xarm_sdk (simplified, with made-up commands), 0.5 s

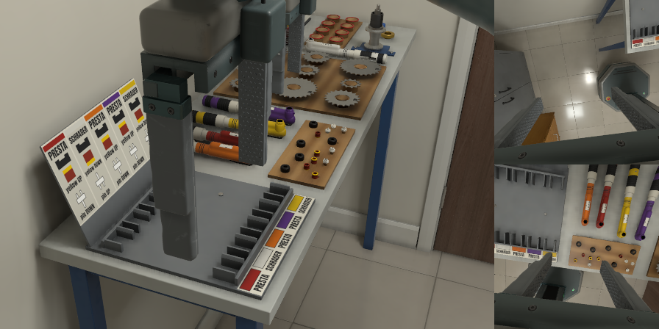R 521 -134 1066, 0 0 -100, 2 -100 0, 90. L 360 499 1252, 0 0 -100, 0 -100 0, 128. Base. Camera 180 886 1542, 32 -79 -53, -92 -38 1
right.set_servo_cartesian([521.0, -133.7, 1066.1, -179.9, 0.0, 1.1])
right.set_gripper_position(598)
left.set_servo_cartesian([360.0, 499.3, 1252.3, 179.9, 0.1, 0.0])
left.set_gripper_position(850)
base.move(0.0, 0.0, 0.0)

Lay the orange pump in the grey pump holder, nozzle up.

right.set_servo_cartesian([510.6, -150.1, 1047.4, -180.0, 0.0, 1.5])
left.set_servo_cartesian([359.9, 499.5, 1252.3, 180.0, 0.1, 0.0])
